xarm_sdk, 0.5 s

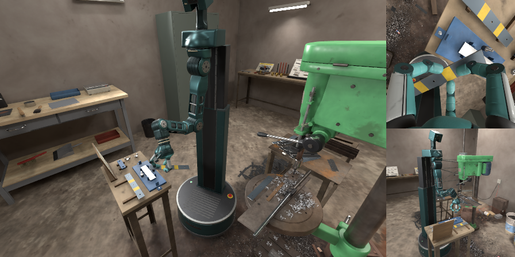R 417 -74 864, 11 -20 -97, -37 -92 15, 31, tips 0 -25 137, 18 10 135, -23 13 137. Base. Camera 981 446 1503, -77 -43 -47, -47 88 -4
arm.set_servo_cartesian([417.4, -74.4, 864.0, 171.2, -9.9, -20.4])
arm.set_gripper_position(179)
arm.move_thumb(0.0, -25.0, 137.1)
arm.move_index(17.7, 10.2, 134.7)
arm.move_middle(-22.7, 13.1, 136.6)
base.move(0.0, 0.0, 0.0)

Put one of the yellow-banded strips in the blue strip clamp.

arm.set_servo_cartesian([421.1, -175.6, 868.7, 178.2, -5.3, -65.0])
arm.set_gripper_position(92)
arm.move_thumb(0.0, -20.9, 134.6)
arm.move_index(17.9, 10.5, 135.1)
arm.move_middle(-17.7, 8.1, 132.8)
